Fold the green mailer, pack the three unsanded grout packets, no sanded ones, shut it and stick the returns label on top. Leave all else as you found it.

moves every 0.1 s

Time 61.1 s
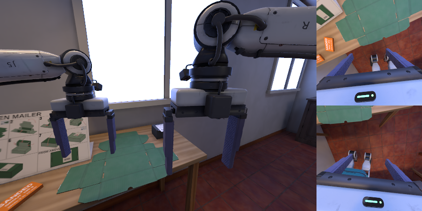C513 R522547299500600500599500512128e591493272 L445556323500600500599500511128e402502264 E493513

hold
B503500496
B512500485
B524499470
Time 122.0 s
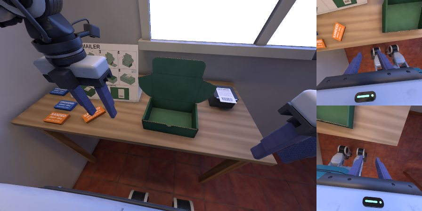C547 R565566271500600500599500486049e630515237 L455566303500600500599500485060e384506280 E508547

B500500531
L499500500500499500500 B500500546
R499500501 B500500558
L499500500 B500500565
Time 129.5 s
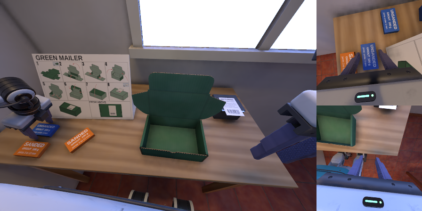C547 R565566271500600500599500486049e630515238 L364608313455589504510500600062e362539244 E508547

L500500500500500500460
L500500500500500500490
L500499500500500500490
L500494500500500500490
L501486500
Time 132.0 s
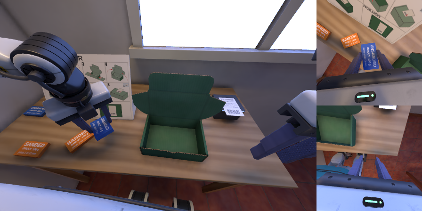C547 R565566271500600500599500486049e630515238 L448584303486597517579501562057e383513284 E508547

L554501500504517499500e545483533
L555500502505518500500e549485531
L555500502506518500500e552486527
L554500502506518501500e553488522
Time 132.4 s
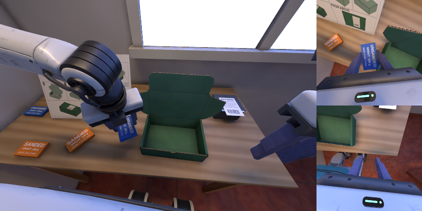C547 R565566271500600500599500486049e630515238 L472584303490596527592498539057e405506297 E508547

L554499501506518501500e554490517
L554499502507518501500
L554499502507519500500
L554500501506519501500
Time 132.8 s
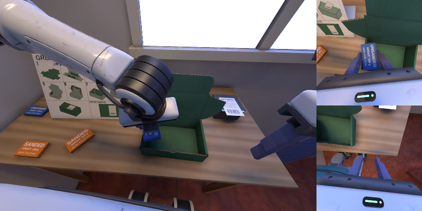C547 R565566271500600500599500486049e630515238 L495583304497592538599498512057e429503304 E508547

L553500502506518501500
L550500502506517501500
L531499501504511500500
L511499500
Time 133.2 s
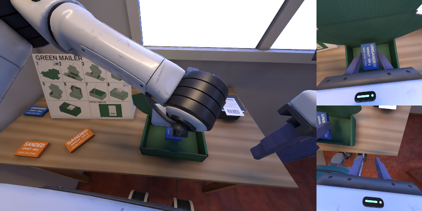C547 R565566271500600500599500486049e630515238 L514584304504589545599501490057e445503304 E508547

hold
hold
hold
hold
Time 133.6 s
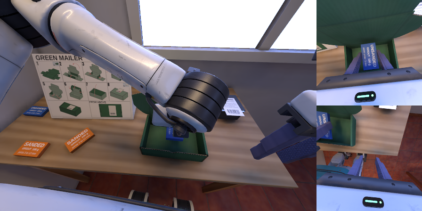C547 R565566271500600500599500486049e630515238 L514583304505589545599500489057e445503304 E508547

L500520501
L500540501e510517506
L500548500500501500500
L500544499
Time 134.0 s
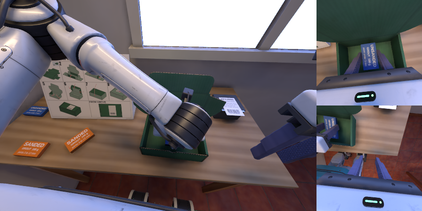C547 R565566271500600500599500486049e630515238 L514600305505589545599500489057e449509306 E508547

L500532499
L500518500500500500519
L500507500
hold
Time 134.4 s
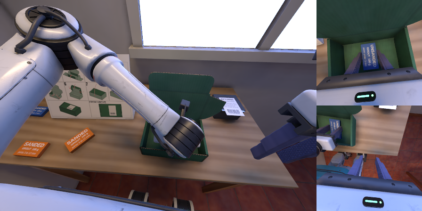C547 R565565271500600500599500486049e630515238 L514607305505589545599500489057e452515307 E508547

L500500500
hold
hold
L500496500
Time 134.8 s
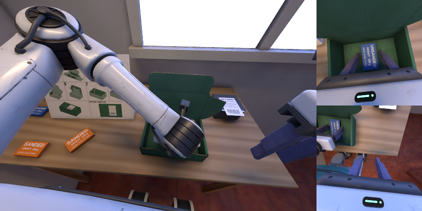C547 R565566271500600500599500486049e630515238 L514607305505589545599500489076e452515307 E508547

L500477500
L499457500
L498449499
L494452499499498500503
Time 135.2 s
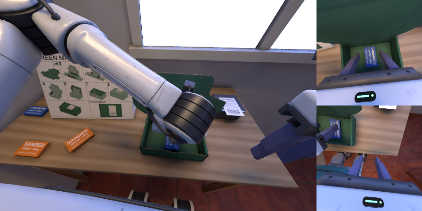C547 R565566271500600500599500486049e630515238 L514589304505589545599500489076e447507305 E508547

L478466498497494500500
L462480496495489499505
L452488495494487499500
L448491495493486500508e450496493
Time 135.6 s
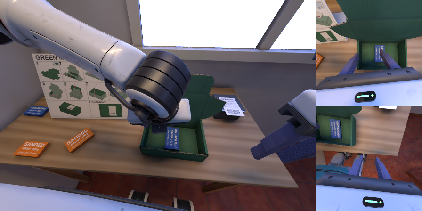C547 R565566271500600500599500486049e630515238 L497580303500592539600498504084e431502303 E508547

L447492494493485500500e449498489
L446493494493485500500e448502486
L446493495493486500500e446506482
L447493496493486500504e446509477
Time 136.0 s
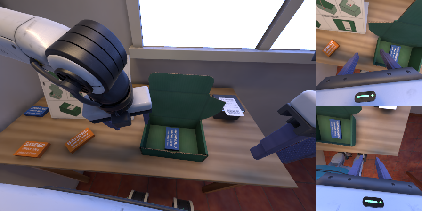C547 R565566271500600500599500486049e630515238 L474576300494596528597498525088e408503297 E508547

L447495499495486500500e449513474
L447496504496486501500e450515471
L447498510497486501500
L448500514499486501500
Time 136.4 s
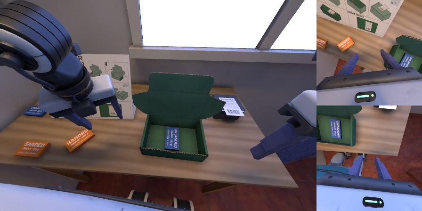C547 R565566271500600500599500486049e630515238 L451575303490597522590499545088e385510284 E508547

L448501516500487501500
L448501517500487501500
L447501518500487501500
L447501518500486501500
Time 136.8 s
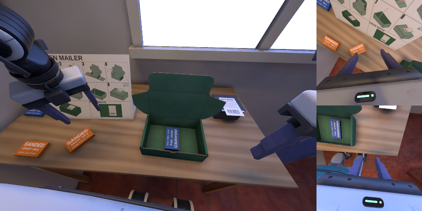C547 R565566271500600500599500486049e630515238 L429575310486597519579499561088e371521269 E508547

L447501517500486501500
L448501517500487502500
L448501518500487502500
L447501518500487501500
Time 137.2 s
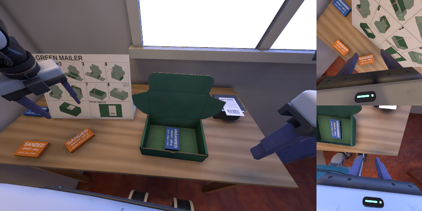C547 R565566271500600500599500486049e630515238 L407575317483597515566500575088e366528259 E508547

L447500517501487501500
L447500517501487502500
L447501518500487502500
L447501518500487501500
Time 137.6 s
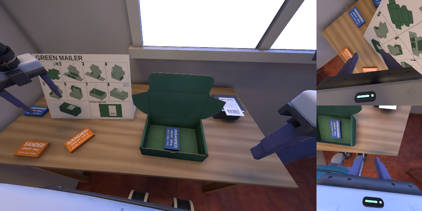C547 R565566271500600500599500486049e630515238 L384575325480597512551500586088e364531254 E508547

L447501517501487501500
L447501517501487501500
L447500518500487502500
Re500500500 L448500518500487502500e504491512
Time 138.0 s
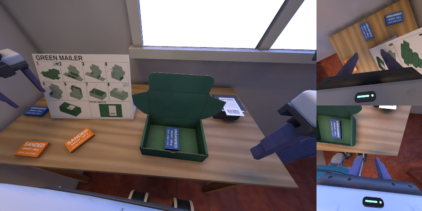C547 R565566271500600500599500486049e630515238 L362575332478597507533500594088e364531255 E508547

L448501518501487501500
L447500517501487502500
L449504516500488502500
L455510515500489502500
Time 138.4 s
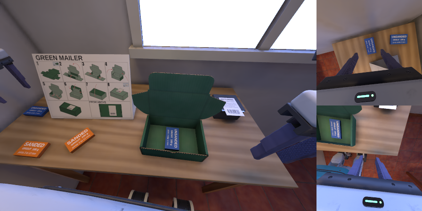C547 R565566271500600500599500486049e630515238 L341576339478597503515500599088e367527263 E508547

L469524510500492502500
L483538506
L492548503501499502500
L497549500
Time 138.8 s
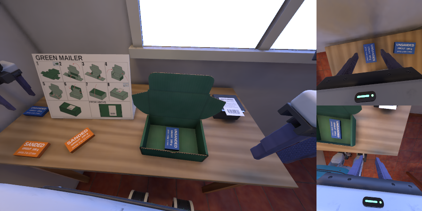C547 R565566271500600500599500486049e630515238 L334593341476597502510500600088e369529267 E508547

L499532499
hold
hold
L500499500
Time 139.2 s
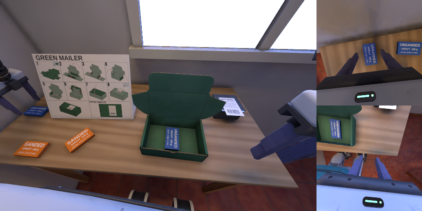C547 R565566271500600500599500486049e630515238 L334598341476597503510500600088e368531266 E508547

hold
hold
L501516501
L502530502
L501527501
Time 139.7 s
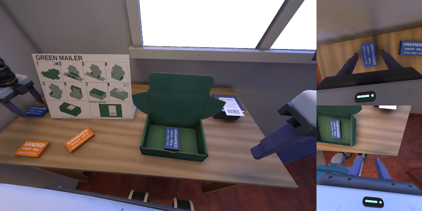C547 R565566271500600500599500486049e630515238 L335606341476597502510500600088e369532267 E508547

L500515500
L500506500
hold
hold
L500500500500500500460
L500500500500500500460
L500500500500500500460
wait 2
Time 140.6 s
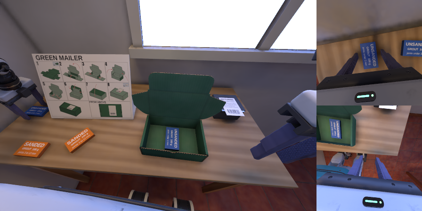C547 R565566271500600500599500486049e630515238 L334609341476597502510500600088e369533267 E508547

hold
hold
L500500500500500500460
L500500500500500500460
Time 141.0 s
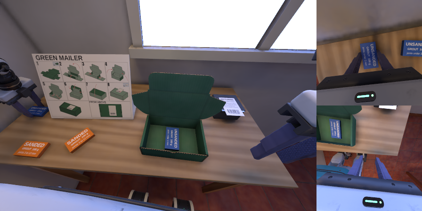C547 R565566271500600500599500486049e630515238 L334609341476597502510500600057e369533267 E508547

L500500500500500500490
L500499500500500500490
L500494500500500500490
L500485500e500494500
L501468500e500489499
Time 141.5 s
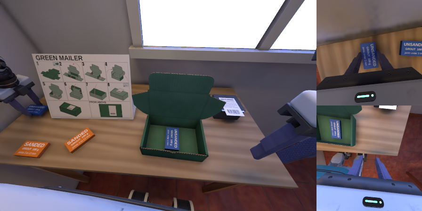C547 R565566271500600500599500486049e630515238 L335604341476597502510500600057e369533267 E508547

L501452500
L500444500
L501445499
L509454497499502500500
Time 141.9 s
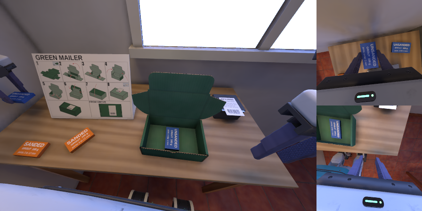C547 R565565271500600500599500486049e630515238 L335581341476597503510499599057e369527267 E508547

L520466493499505500500
L534481488500508500500
L546494484500511500500
L551500483499513500500
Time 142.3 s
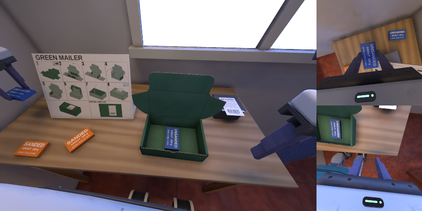C547 R565565271500600500599500486049e630515238 L351574336475597507524500597057e366528260 E508547

L553501483499513499500
L554501482499513499500
L554501482499513499500
L554501482499513499500
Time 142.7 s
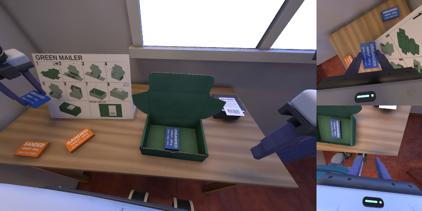C547 R565565271500600500599500486049e630515238 L374574328477597511543500590057e364531254 E508547

L554502482499513498500
L554502482499513498500
L555501482499513499500
L555501483499513499500e504490510
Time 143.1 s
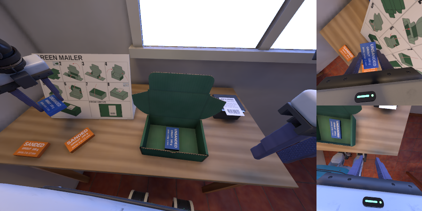C547 R565565271500600500599500486049e630515238 L398574320479597515560500580057e364530255 E508547

L554501482499513499500e506487514
L554501482499513499500e507486517
L555502482499513499500
L555501482499514498500
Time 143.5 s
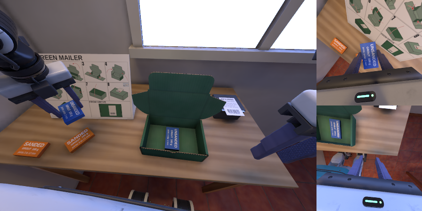C547 R565565271500600500599500486049e630515238 L421574313482597519574501567057e368524262 E508547

L555501482499514498500
L555501482499513499500
L555501482499513499500e528475534
L555501482499513499500e532474534
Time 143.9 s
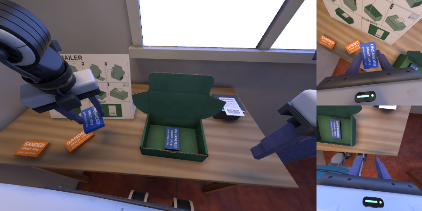C547 R565565271500600500599500486049e630515238 L444574305486597522586501551057e377515276 E508547

L555502482499513499500e537474534
L556503486499514499500
L556504490499514498500
L556507495499514498500
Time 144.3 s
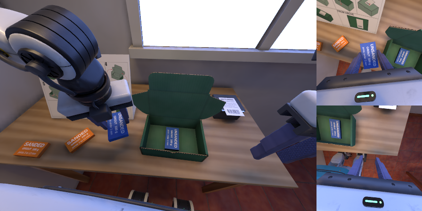C547 R565566271500600500599500486049e630515238 L467576300491597524595501532057e396505291 E508547

L557509500499515499500e551492527
L557510503499515499500e551496523
L557510505499515499500e550501520
L557510505500515498500e549504516
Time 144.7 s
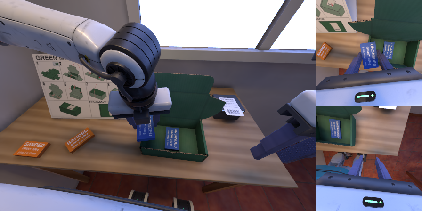C547 R565566271500600500599500486049e630515238 L491580302496597524599501511057e418503301 E508547

L557511505500515498500e549506512
L557511505499515499500e546509510
L553510505499514499500e543508506
L534507503500509499500e526506503
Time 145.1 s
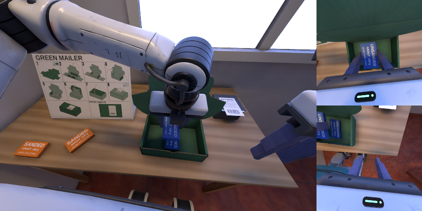C547 R565566271500600500599500486049e630515238 L513584304501597524600501490057e438506305 E508547

hold
L503500500
hold
L501503500
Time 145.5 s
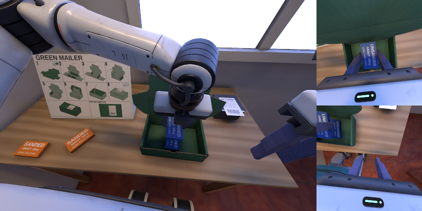C547 R565566271500600500599500486049e630515238 L514584304502597524599500489057e441507306 E508547

L501517500
L500531500
L500538500
L500536500
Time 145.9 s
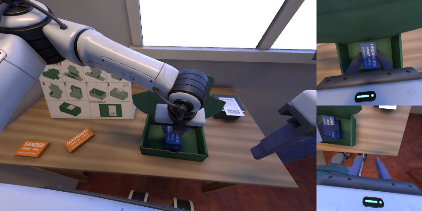C547 R565566271500600500599500486049e630515238 L514597304502597524599501489057e443512308 E508547

L500527499
L500517499500500499519
L500508500
hold
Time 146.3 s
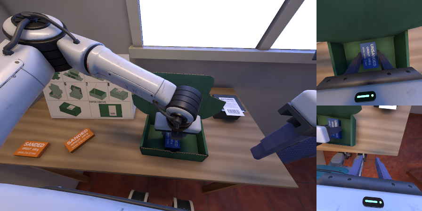C547 R565566271500600500599500486049e630515238 L514604304503597524599500489057e444517309 E508547

hold
hold
hold
L500496500
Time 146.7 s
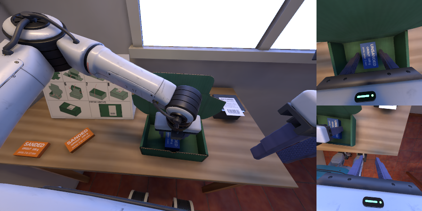C547 R565566271500600500599500486049e630515238 L514604304503597524599500489076e444517309 E508547

L500477500
L499457500
L493453499499497500500
L484461498498492500503
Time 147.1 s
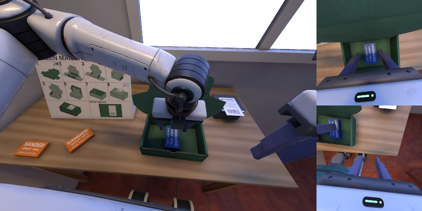C547 R565566271500600500599500486049e630515238 L512587304502597524600499492076e440510307 E508547

L467477498496485499500e468487494
L453492497495479498505e454494494
L446499496494475497500e447501491
L445499496494474498507e445505488
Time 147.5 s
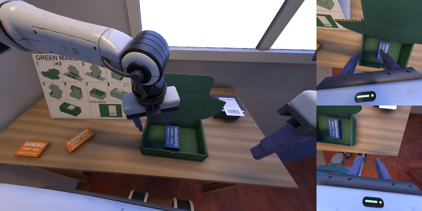C547 R565566271500600500599500486049e630515238 L492583302500599517597496525083e422507304 E508547

L445498496494475498500e444507483
L445499496494475498500e444507477
L445499497494474498500
L447499499494474498503
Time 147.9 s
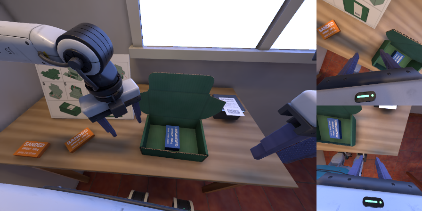C547 R565566271500600500599500486049e630515238 L468582301500600508580495559086e396511294 E508547

L448499503495474498500
L449499507497474499500
L451499511498474500500
L453499514499473500500
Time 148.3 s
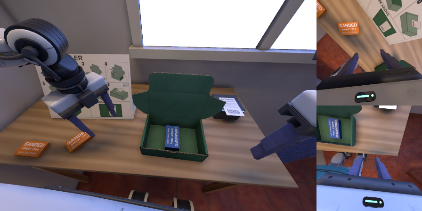C547 R565566271500600500599500486049e630515238 L447581304501600503551497586086e377519278 E508547

L453498516500473500500e477513468
L453498517500473500500e481512470
L453498516500473500500e485512473
L453499516500473500500
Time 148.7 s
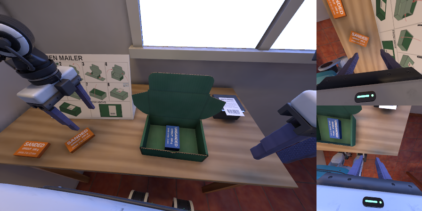C547 R565566271500600500599500486049e630515238 L426581311501600503512497599086e368525264 E508547

L454499516500474500500
L454499517500473500500
L454498517500473500500
L453498516500473500500
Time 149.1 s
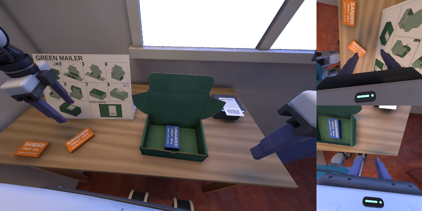C547 R565566271500600500599500486049e630515238 L406580318501600503472498596086e365530256 E508547

L452499515501474500500
L452500515501474500500
L450500514502474499500
L449501513502474499500
